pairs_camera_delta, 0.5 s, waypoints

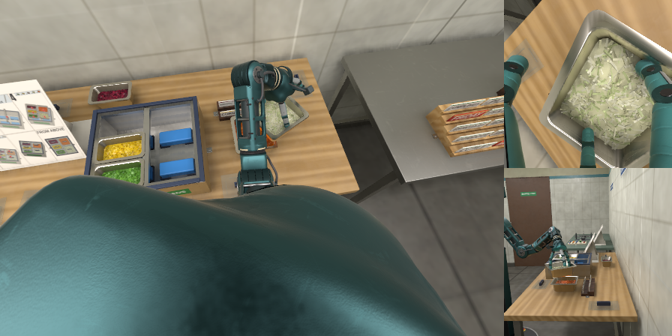R 104 -214 731, 26 21 94, -76 65 6, 136, tips 0 -84 153, 62 36 157, -63 36 156. Base. Camera 781, 0 -41 -91

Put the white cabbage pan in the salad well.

position x=-125 y=+0 z=-13 rotation rx=-0.4 ry=-7.9 rz=-16.5 grip=+12 thumb thumb_x=+0 thumb_y=+0 thumb_z=+0 index index_x=+44 index_y=+25 index_z=-31 middle middle_x=-44 middle_y=+25 middle_z=-30 | base forward=+0 left=+0 turn_left=+0.0
